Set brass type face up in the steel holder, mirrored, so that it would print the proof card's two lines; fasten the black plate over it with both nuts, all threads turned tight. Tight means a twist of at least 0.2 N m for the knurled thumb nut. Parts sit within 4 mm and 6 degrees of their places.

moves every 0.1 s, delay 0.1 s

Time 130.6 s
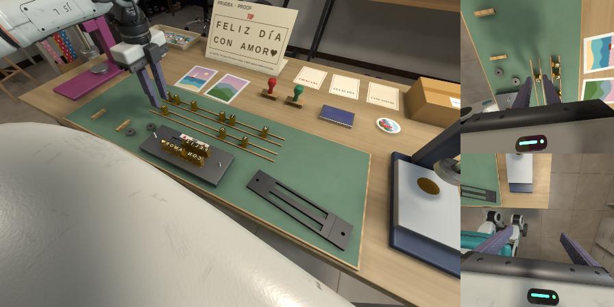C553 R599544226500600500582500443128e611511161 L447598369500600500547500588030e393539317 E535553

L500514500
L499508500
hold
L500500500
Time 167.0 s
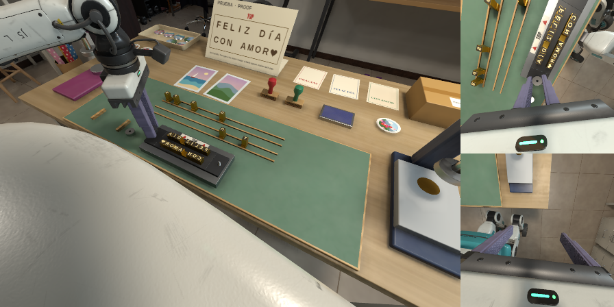C553 R599544226500600500582500443128e611511161 L449598338500600500507500400026e383540304 E535553

L500506500500504500500
L500504500500523500500
L500502500500543499500
L500500500500552500500
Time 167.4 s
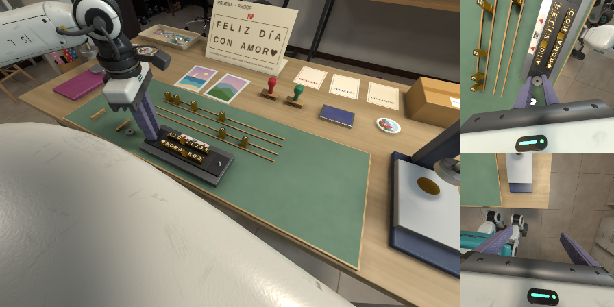C553 R599544226500600500582500443128e611511161 L449600339500600500492500400026e383540304 E535553

L500500500500553500500
L500500500500554500500
L499500500500554500500
L500500500500554500500
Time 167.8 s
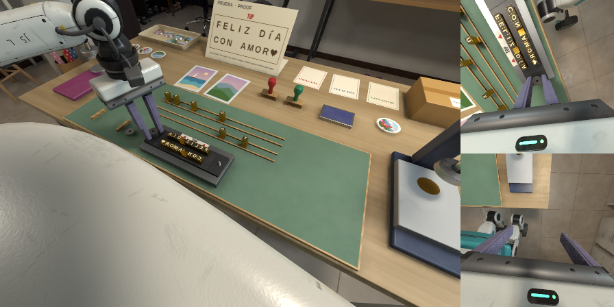C553 R599544226500600500582500443128e611511161 L449600339500600500423500436026e383540304 E535553

L500500500500554500500
L500500500500554500500
L500500500500553500500e499503500
L500500500500553500500
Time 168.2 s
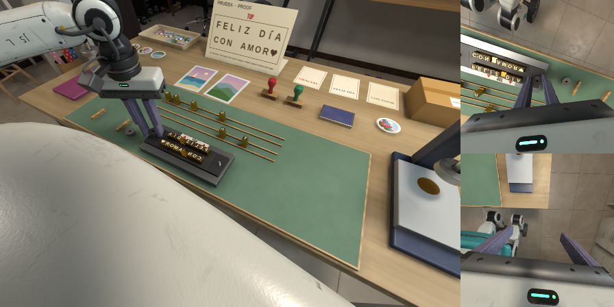C553 R599544226500600500582500443128e611511161 L449600339500600500402500522026e382540304 E535553

L500500500500554500500
L500500500500554500500
L500500500500554500500
L500500500500554500500
